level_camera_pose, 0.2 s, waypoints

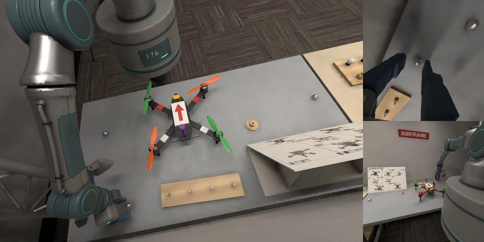R -295 639 12, -1 100 0, -44 0 90, 41. Base. Camera 684, -11 89 45, 99 12 0
R426660253499600500456500590041 B500500500

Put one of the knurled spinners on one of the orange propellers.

R427660253
